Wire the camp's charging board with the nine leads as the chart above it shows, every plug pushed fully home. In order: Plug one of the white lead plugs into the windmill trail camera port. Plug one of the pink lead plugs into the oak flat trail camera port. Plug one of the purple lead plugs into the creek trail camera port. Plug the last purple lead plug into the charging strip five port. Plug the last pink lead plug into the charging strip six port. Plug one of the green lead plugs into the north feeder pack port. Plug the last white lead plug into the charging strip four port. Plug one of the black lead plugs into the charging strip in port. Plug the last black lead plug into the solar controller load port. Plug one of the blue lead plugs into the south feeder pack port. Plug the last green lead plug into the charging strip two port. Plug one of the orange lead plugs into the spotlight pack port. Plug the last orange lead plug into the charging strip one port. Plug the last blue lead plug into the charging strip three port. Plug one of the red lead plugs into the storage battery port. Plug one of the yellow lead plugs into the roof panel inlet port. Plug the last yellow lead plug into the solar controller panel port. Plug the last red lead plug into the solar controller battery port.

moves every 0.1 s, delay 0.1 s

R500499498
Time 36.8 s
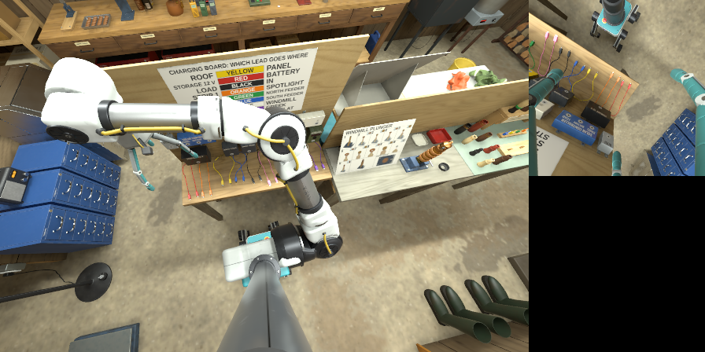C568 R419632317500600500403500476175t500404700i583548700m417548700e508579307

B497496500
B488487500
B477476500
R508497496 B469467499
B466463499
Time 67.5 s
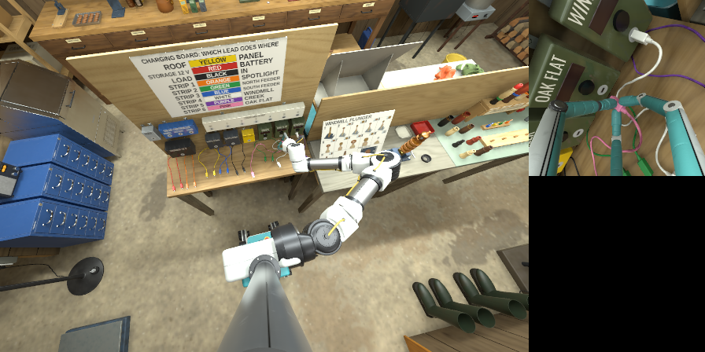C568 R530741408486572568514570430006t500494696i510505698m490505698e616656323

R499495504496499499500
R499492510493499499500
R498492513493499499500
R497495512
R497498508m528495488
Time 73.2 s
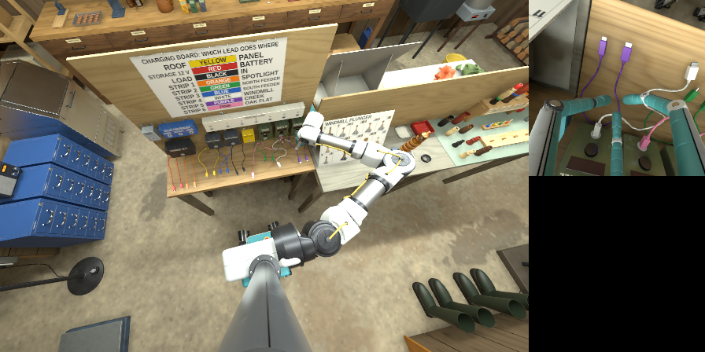C568 R555737398497598518401495511021t500484699i515509699m485508699e619648319

R526519491482563500500
R526522491483561497500
R524523491485557495500e487505515
R521522492487550493500e487504514
R516518494491538493500
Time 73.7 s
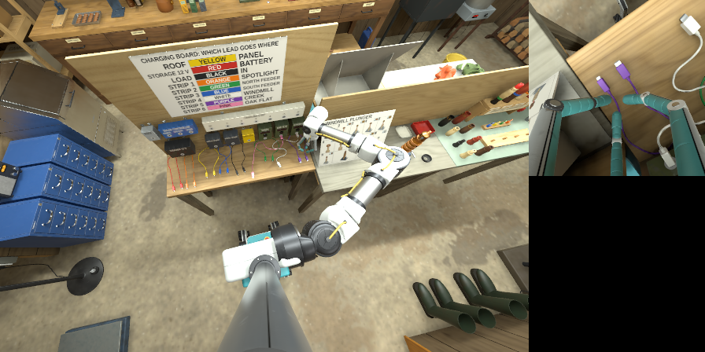C568 R566744393501600494444506583021t500484699i515509699m485508699e615649323

R511513495494527495500
R506507496497515497500
R503502497498508498500
hold
hold
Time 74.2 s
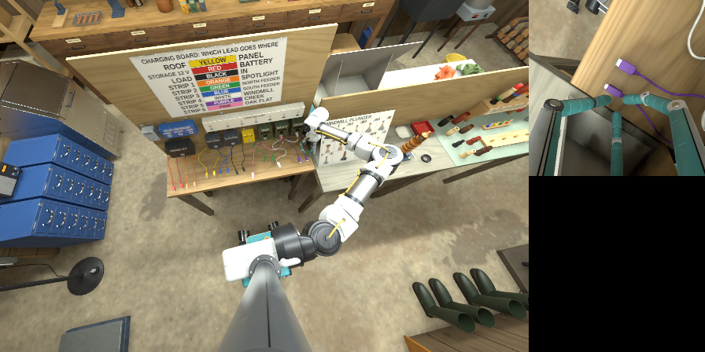C568 R571750391503599484479517596021t500484699i515509699m485508699e612650326

hold
hold
R496504494497497499500
R493510489494495499500
R492515489494496499500
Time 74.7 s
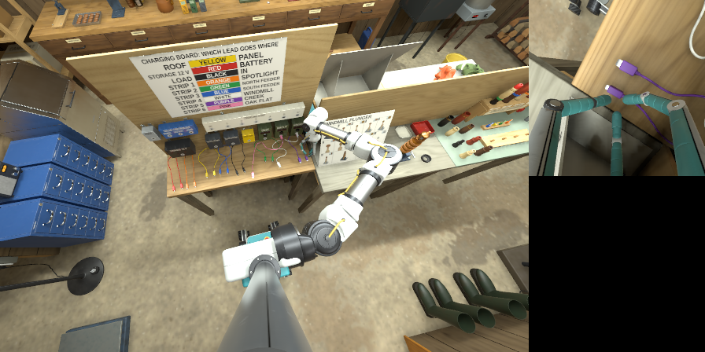C568 R570751390504598482479519596021t500484699i515509699m485508699e612650327

R495516493t500503500i498499500m502499500
R497512496t500504500i496498500m504498500
R499508497t500504500i496498500m504498500
Rt500503499i496498499m504498499
Rt500505498i495497498m506497498
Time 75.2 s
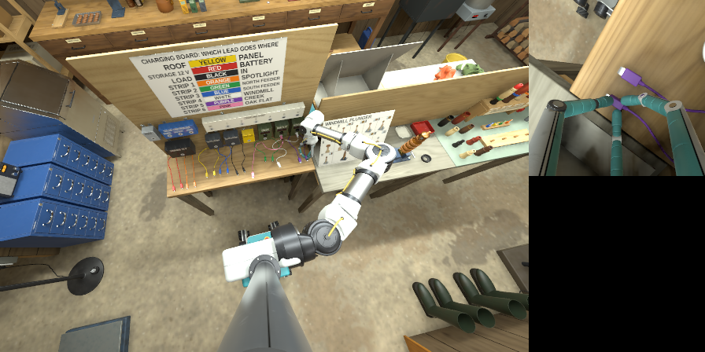C568 R569756388505597477476523594014t500487699i511507699m488507699e609653330

Ri494497498
hold
R499500494499500499500
R497501488497500499500t500502500
R496501478493500498500
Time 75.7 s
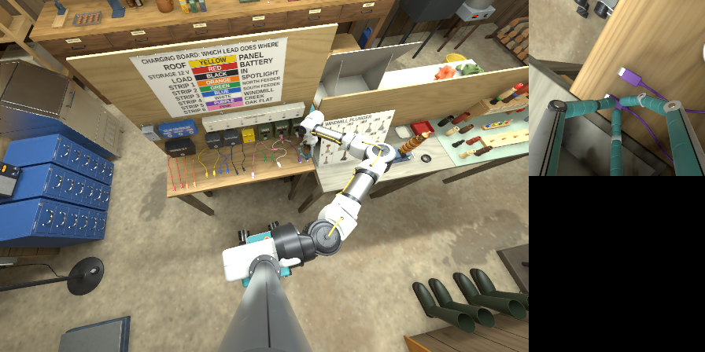C568 R569756387506597477476524594009t500492698i510506699m489506699e609653330

R494502470491500498500e497500503
R493503464489500497500
R493503463488500497500
R494503467489500497500
R495503473492500498500i496498499
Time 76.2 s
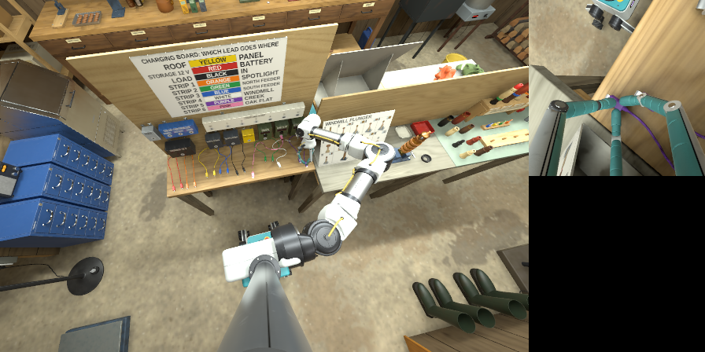C568 R567756376509593465477536591009t500492698i510505699m489505699e609652330

R496502482495500499500t500498500i498499499m504499499
Rt500494501i501502500m500502500
R499501493498500500500t500491502i504504501m497503501
Rt500492502i504504501m497504501
Rt500494501m497503500
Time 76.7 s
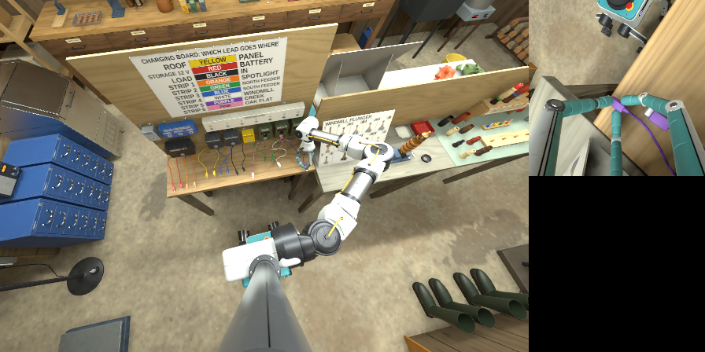C568 R566757370510591460478541588019t500484699i514508699m486508700e608653330

hold
Rt500499500m499500500
R499499500499500499500t500501500
R499499503490500497500
R498500506481500495500m501500500
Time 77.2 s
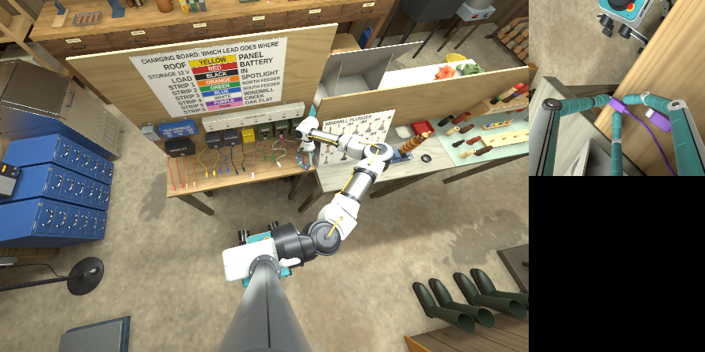C568 R567757370511590457478544587023t500482700i515509699m484509700e606653332

R496500505482500496500
R496499503488500497500
hold
hold
hold
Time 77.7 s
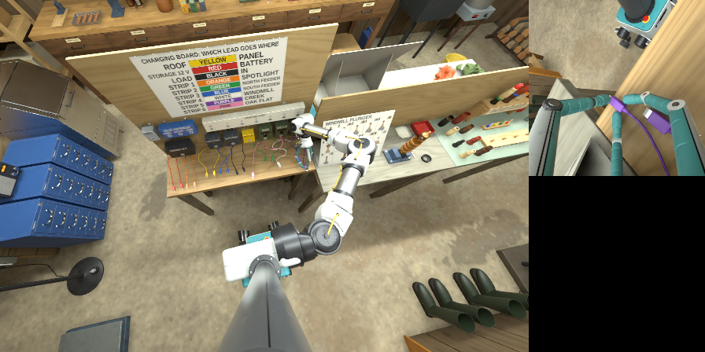C568 R566757370514581443480558579022t500482700i515509699m485509699e597656339

hold
R499500499500498500500t500501500i499500500m501499500
R498502499500496500500t500505498i494497498m506496498
Rt500501500i499500500m500499500
R499501499
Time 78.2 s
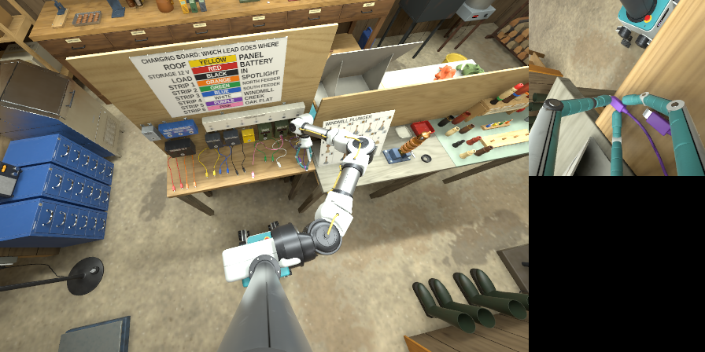C568 R566757371516581443478559578015t500486698i512507698m488506699e595657340

Ri502501501m497502501
Ri503502501
Rt500503500i500500501m501500501
Rt500503499i498499499m503499499
Rt500509497i490494496m511495496
Rt500515494i481489492m519490492
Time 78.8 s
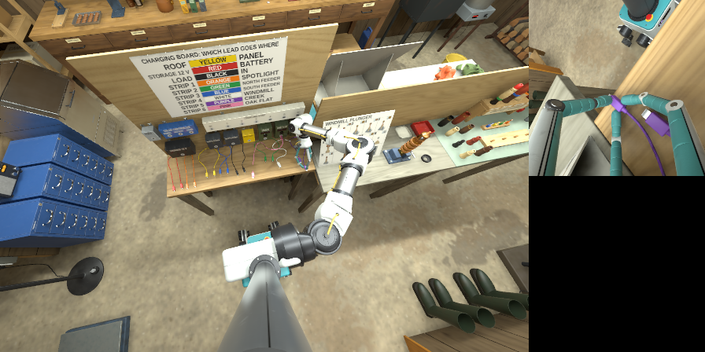C568 R566758371516581443477559578014t500487699i512506699m488506699e596657340

Rt500517493i477487490m523488490
Rt500515495i477489491
Rt500512496m522491490
R499498499t500511497i476491491m523491491
R499496499i476491490m523491490
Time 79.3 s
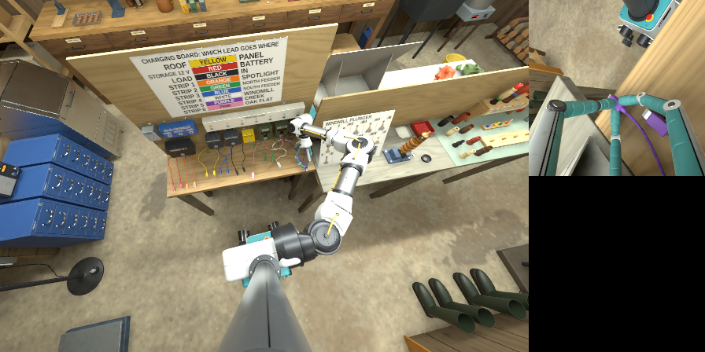C568 R567757371516581443477559578006t500493696i510503698m490503698e595657340

R499493499
R499491498
R499490498t500508497i475491489m525491489e500493500
R499490499e500495500
R499491499t500505498i478491490m522492491e500497500
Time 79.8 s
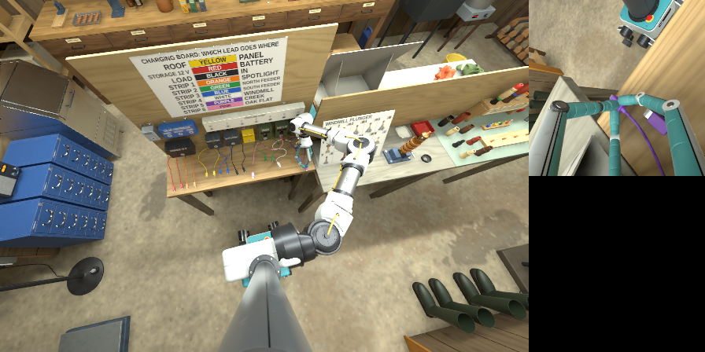C568 R566756370516581443477559578002t500498695i510502698m490501698e596656339

R499493499t500507498i479492492m523492491e500499500
R499494498
R499495498i479494492
Rm522491490
hold
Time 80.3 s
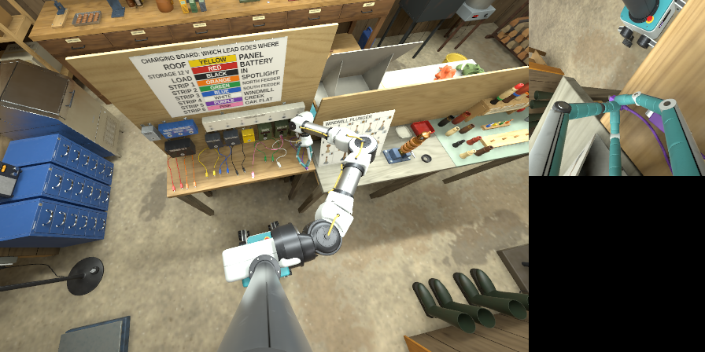C568 R566753371516581444477559578000t500500695i508497697m492502698e596654339

hold
hold
hold
hold
hold
hold
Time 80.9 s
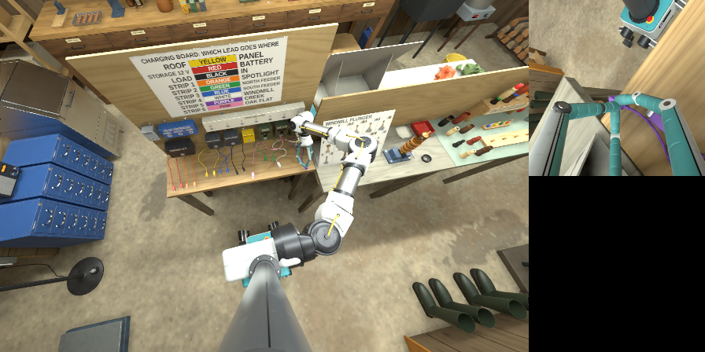C568 R566753371516581443477559578000t500500695i508497697m492502698e596654339

hold
hold
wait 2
R499505500
R499510501i480494491
R499510501t500500499i486498495m515495494
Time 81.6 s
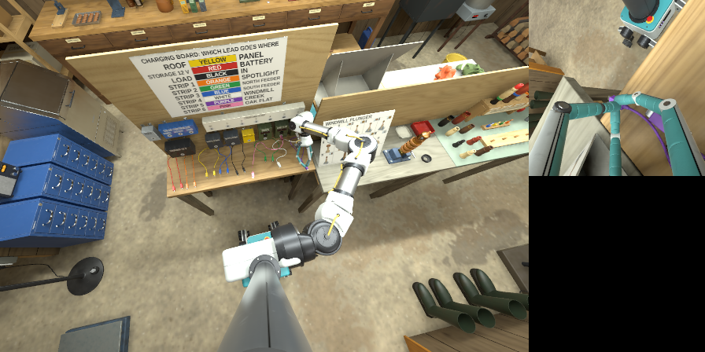C568 R566753371516581443477559578000t500501695i508497697m492502698e596654339

R499506501t500490503i499505500m502502499
Rt500483505i507510502m493507501
Rt500483505i508511502m492507501
Ri506510502m493506502
Ri503506501
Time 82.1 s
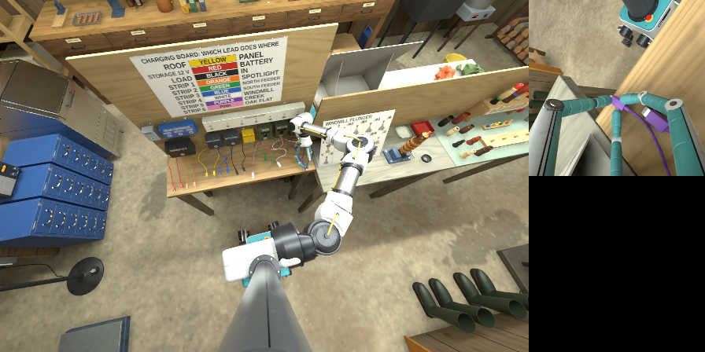C568 R566756371516581443477559578020t500483699i515506699m486508699e595655340

Ri501502500
R499497498
R499490498i500499500
R499483498
R500483499
hold
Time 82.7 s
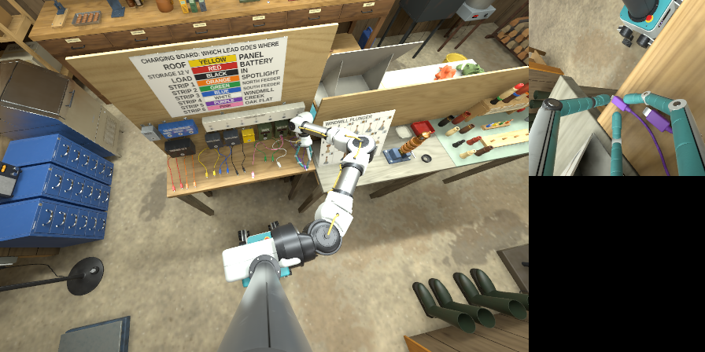C568 R566754371516581444477559578024t500482699i516509699m484509700e596654339

hold
R499497499
hold
hold
R499497499t500502499i498499499m503498499
R499496499501500500500t500507498i491495497m510494497
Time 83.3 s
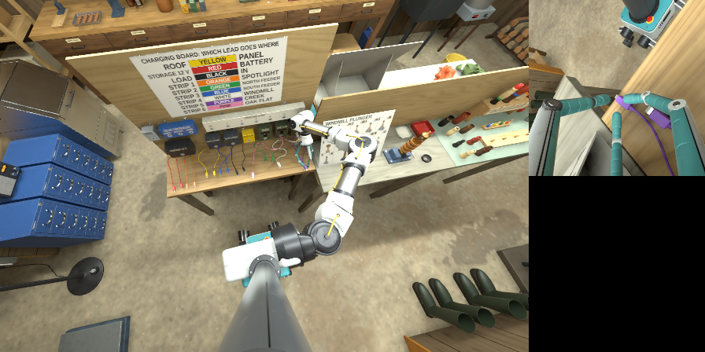C568 R566751371516581443477559578024t500482699i516509699m484509700e596653339

R500495500t500502500i497499500m503498499
R501494501502500500500t500507498i492496498m509495497
R502494502502500500500t500497501i504503502m495503502
R502494504503500500500t500497501
R503496504503500501500
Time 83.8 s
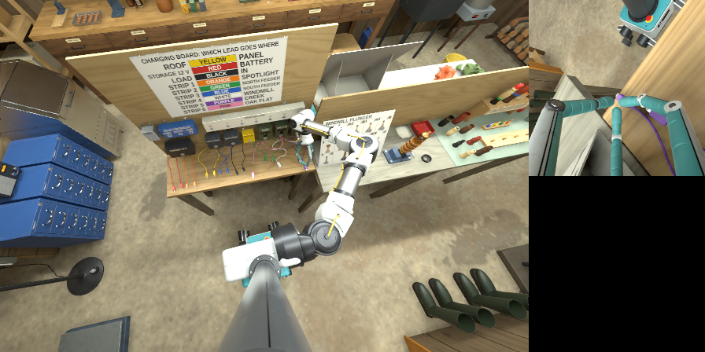C568 R567750372516582445477558579007t500489698i509505698m492504697e597653339

R502497505503500501500
R502498504
hold
R500499501501500500500
hold
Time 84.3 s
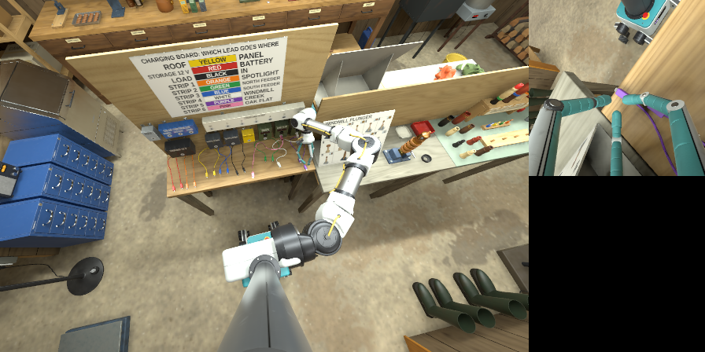C568 R568749375515584447477555580020t500484699i514508699m486508700e598652338

hold
hold
R496508492497500499500
R494516487495500498500e489510507
R494521487e488512508
R496519492497500499500e490511506
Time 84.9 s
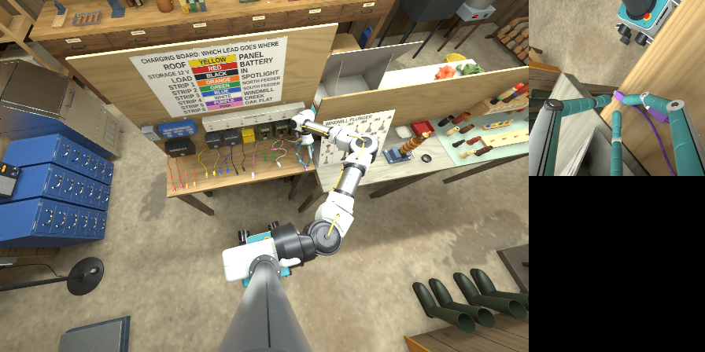C568 R567753372516582445477557579020t500484699i514508699m486508700e597653339

R498513496e493508504
R499508497
hold
hold
hold
Rm501501500
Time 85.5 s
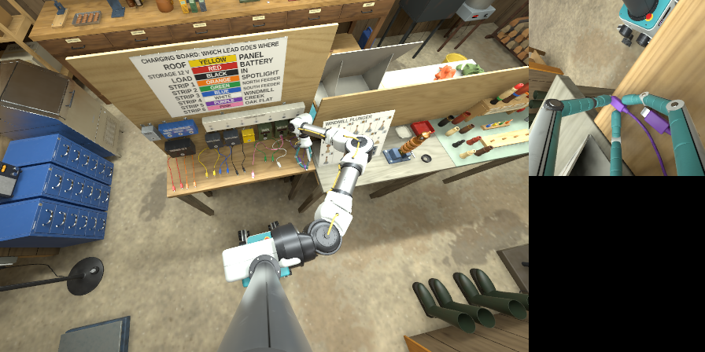C568 R566757371516581444478559578019t500484699i514507699m486507699e595656340

Rt500505498i494497498m507497497
Rt500512496i486492495m516492494
Rt500518494i478488491m522488491
Rt500514495i478489491m522489491
hold
R499499499i478492491m522491491
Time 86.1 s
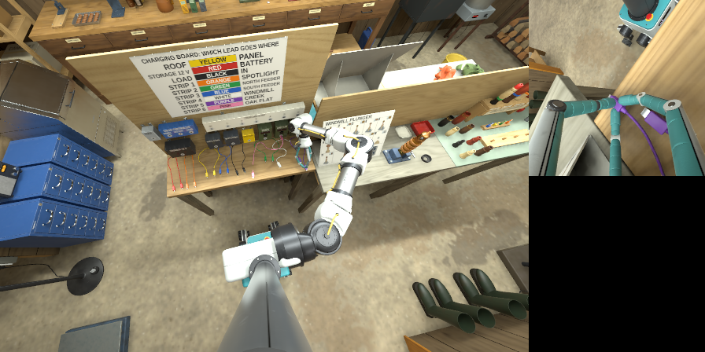C568 R566757371516581443478559578007t500492697i511503698m490503698e595656340

R499497499t500510496m522492490
R499494499t500510497m523492490
R499491499
R499489499t500507498i477492490m524492490
R500489498i476492490
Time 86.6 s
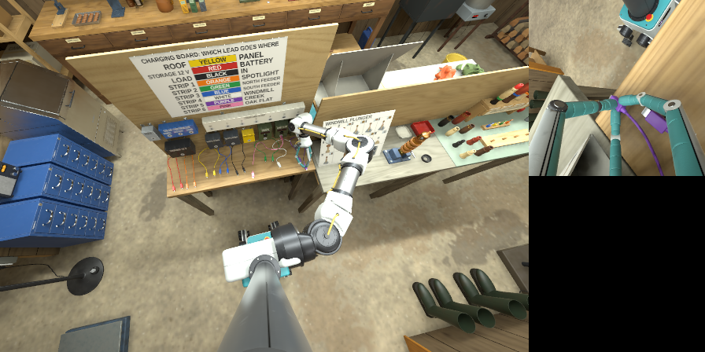C568 R566756371516581443478559578005t500494696i510504698m490503698e595655340

R500491498i476493490
R500492499m525493489
R499494499
R499495499
Rt500506498i475493489
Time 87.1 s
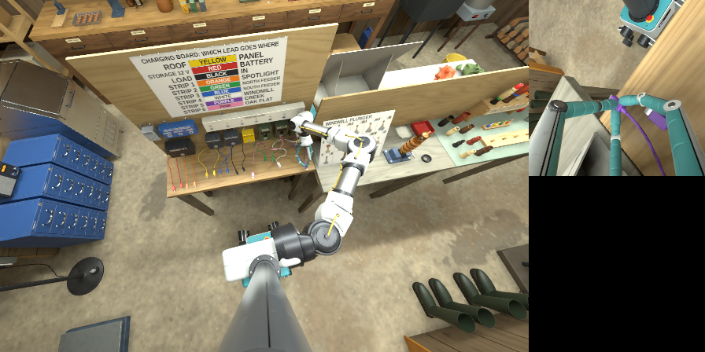C568 R566753371516581444478559578005t500494696i510504698m490503698e596654339

Ri475494489m526494489
hold
Rt500505499
Rm525494489
Rt500504499i474494489
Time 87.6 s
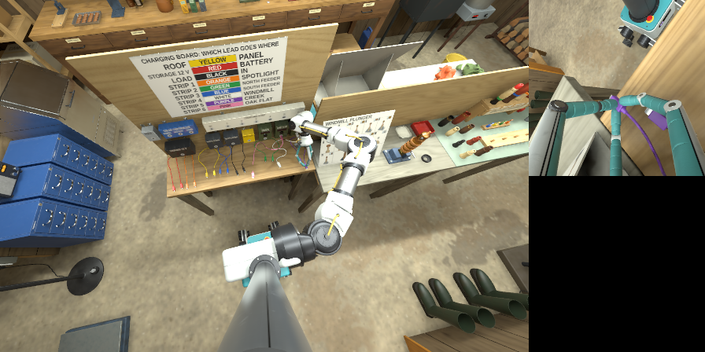C568 R566753371516581443478559578005t500495696i510505698m490504698e596654339

Rm526494489
R499494498502499501500
R499487497505497503500i475495490m526495489
R498476496510492507500t500503499
R496463496515486512500
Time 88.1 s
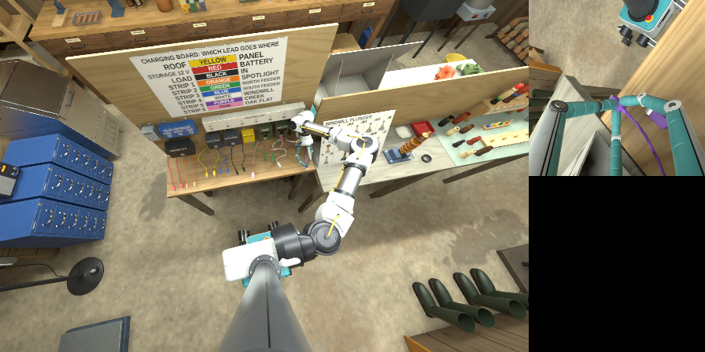C568 R566750371516584448473555579005t500495696i510505698m490504698e600652337

R490450495518478516500m526495489e543476464
R484439495520470518500t500502499i474495489
R475434496520463519500
R468433497519457518500t500502500m526496489
R463438498518453515500
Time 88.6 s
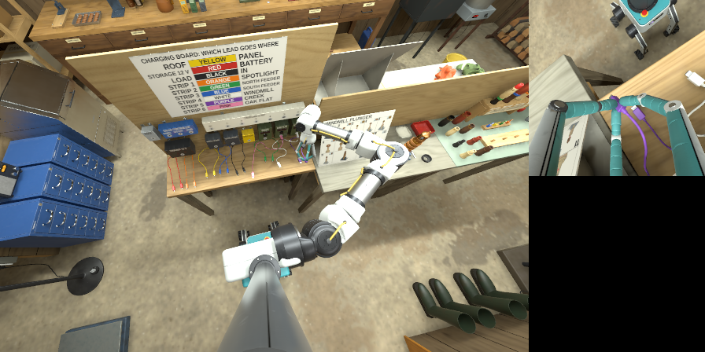C568 R560731372510596474437526573006t500494696i510505698m490504698e613644325

R460446500517450512500t500501500m527496489e511487486
R458458503518447509500e506491492
R457472505519444506500e501494497
R455484507520441503500t500501500i474496489e501499499
R454494509521439499500e498503503
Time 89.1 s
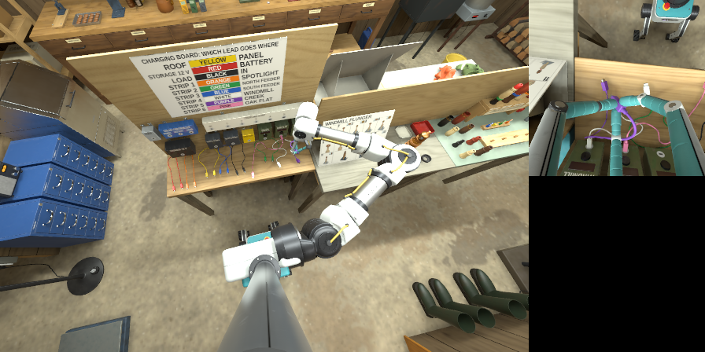C568 R544714376503600504401502515006t500494696i510505698m490504698e617640321

R453499510522439495500e496505506
R453502510523439492500e493506508
R454505511523441488500e491507511
R455508513524443485500e489509513
R457516516524447483500t500500501e485513516
